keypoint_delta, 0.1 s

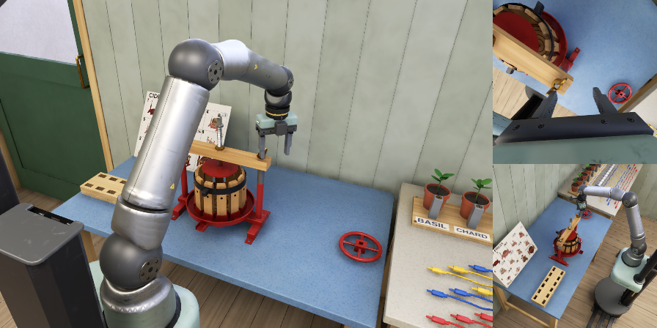R 96 530 967, 0 100 0, 95 0 30, 69. Base. Camera 832, 1 51 86, 100 -2 0

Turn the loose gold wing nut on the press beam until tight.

R484500515497500493502500507 B500500500
